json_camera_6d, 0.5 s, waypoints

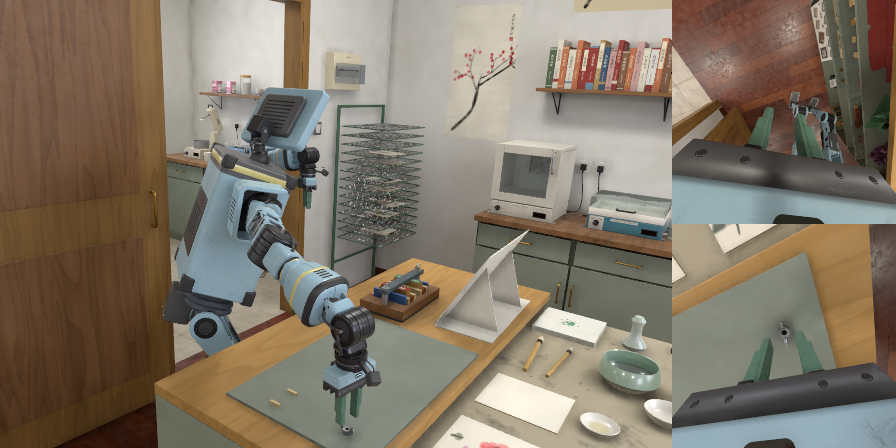R 25 411 1129, -5 97 25, -72 14 -68, 33. L -123 -82 2219, -4 96 26, 33 26 -91, 30. Base. Camera 742, 4 -96 -26
{"right": {"position": [0.025, 0.411, 1.129], "rotation": [0.692, 0.215, -0.689, -0.720, 0.145, -0.678], "gripper": 0.033}, "left": {"position": [-0.123, -0.082, 2.219], "rotation": [0.942, -0.046, 0.332, 0.333, 0.261, -0.906], "gripper": 0.030}, "base": [0.000, 0.000, 0.000]}

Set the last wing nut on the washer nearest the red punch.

{"right": {"position": [0.024, 0.445, 1.137], "rotation": [0.692, 0.215, -0.689, -0.720, 0.145, -0.679], "gripper": 0.033}, "left": {"position": [-0.123, -0.082, 2.219], "rotation": [0.942, -0.046, 0.333, 0.333, 0.261, -0.906], "gripper": 0.030}, "base": [0.000, 0.000, 0.000]}
